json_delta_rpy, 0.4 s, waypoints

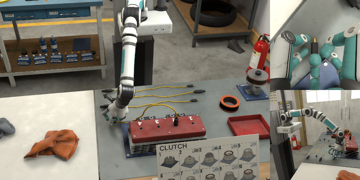R 668 -208 25, -26 -26 -93, 13 95 -30, 35, tips 0 -31 146, 26 -8 108, 15 20 146, 12 -17 93, -23 -8 147. Base. Camera 1893 -266 1164, -79 11 -61, 14 99 0

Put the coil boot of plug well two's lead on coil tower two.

{"arm": {"position": {"x": 0.1, "y": 0.0, "z": 0.1}, "grip": 0.17, "index": {"index_x": 0.1, "index_y": -0.1, "index_z": 0.0}, "middle": {"middle_x": -7.7, "middle_y": -9.8, "middle_z": 0.3}, "ring": {"ring_x": 0.0, "ring_y": 0.1, "ring_z": 0.0}, "little": {"little_x": 11.1, "little_y": 3.3, "little_z": 0.2}}, "base": {"forward": 0.0, "left": -0.1, "turn_left": 0.0}}
